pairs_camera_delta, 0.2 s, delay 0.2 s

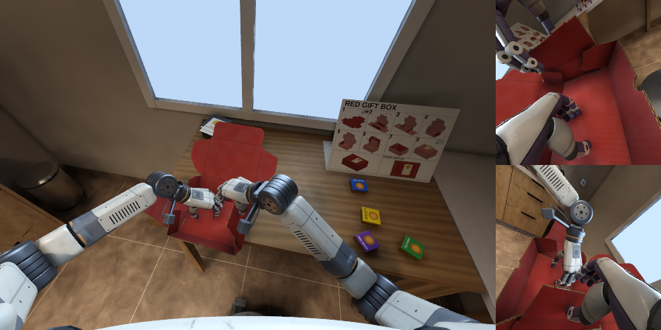R -51 127 642, -14 56 82, -80 -55 24, 52, tips 15 13 125, 21 80 125, 4 80 125, -13 80 122, -28 82 110. L -153 183 748, -5 65 76, -98 11 -15, 50, tips 15 -14 124, 21 -78 125, 4 -79 125, -12 -80 121, -27 -82 109. Base. Head 0 50. Camera 709, 0 -64 -76

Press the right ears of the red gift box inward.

R: position x=+82 y=+12 z=-26 rotation rx=+2.3 ry=-0.6 rz=+4.0 grip=-1 thumb thumb_x=+1 thumb_y=+2 thumb_z=-1 index index_x=+0 index_y=+0 index_z=+0 middle middle_x=+0 middle_y=-1 middle_z=+0 ring ring_x=+0 ring_y=+0 ring_z=+0 little little_x=+0 little_y=+0 little_z=+0 | L: position x=-1 y=+6 z=+5 rotation rx=-0.3 ry=-1.0 rz=+0.6 grip=+4 thumb thumb_x=+0 thumb_y=+0 thumb_z=+0 index index_x=+0 index_y=-5 index_z=+1 middle middle_x=+0 middle_y=-3 middle_z=+1 little little_x=+0 little_y=+0 little_z=+0 | base forward=+0 left=+0 turn_left=+0.0
